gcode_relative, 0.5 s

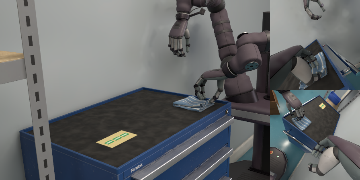R 379 -287 1044, -34 0 -94, 94 0 -34, 26, tips 15 21 140, 21 62 140, 4 63 140, -13 63 136, -27 66 121. L 569 -64 899, 0 -29 -96, 0 96 -29, 21, tips 15 -24 139, 21 -59 140, 4 -60 140, -12 -60 136, -28 -63 121. Camera 1744 557 1301, -73 -63 -26, -64 77 -4

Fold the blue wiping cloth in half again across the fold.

T1 G91 G1 X0.0 Y-0.3 Z-0.1 A0.0 B0.0 C0.0 S26.7
T2 G91 G1 X-7.4 Y19.8 Z1.0 A19.4 B-0.3 C0.1 S20.6
